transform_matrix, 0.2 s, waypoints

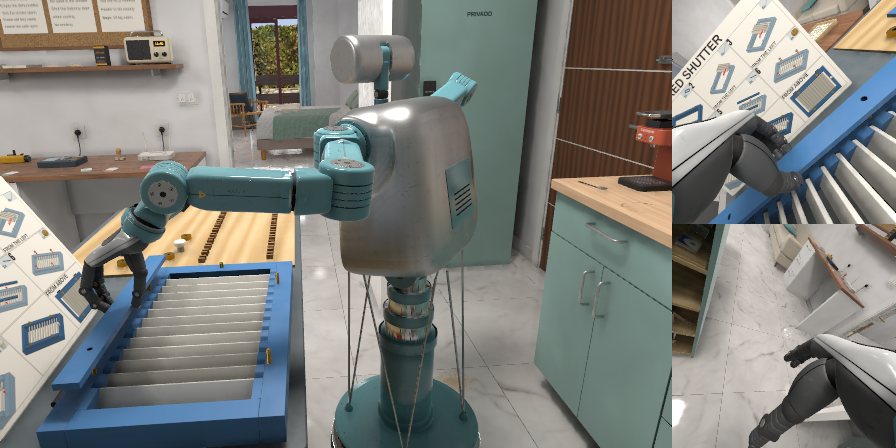R 261 -394 795, -8 0 -100, 100 0 -8, 96, tips 15 -12 123, 21 106 124, 4 106 125. L 187 743 968, 0 0 -100, -80 -59 0, 29, tips 15 -25 125, 21 -68 126, 5 -69 125. Base. Camera -499 1140 1340, 52 -79 -33, -84 -54 -2
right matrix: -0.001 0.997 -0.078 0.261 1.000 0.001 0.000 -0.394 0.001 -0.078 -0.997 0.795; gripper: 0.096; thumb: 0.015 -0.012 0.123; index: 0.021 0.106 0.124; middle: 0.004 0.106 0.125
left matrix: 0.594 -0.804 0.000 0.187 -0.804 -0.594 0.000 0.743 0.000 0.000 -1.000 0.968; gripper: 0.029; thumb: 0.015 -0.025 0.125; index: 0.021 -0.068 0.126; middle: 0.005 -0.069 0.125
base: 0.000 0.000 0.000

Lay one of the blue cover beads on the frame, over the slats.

left matrix: 0.594 -0.804 0.000 0.186 -0.804 -0.594 0.000 0.744 0.000 -0.001 -1.000 0.966; gripper: 0.014; thumb: 0.017 -0.045 0.119; index: 0.020 -0.055 0.122; middle: 0.005 -0.062 0.123
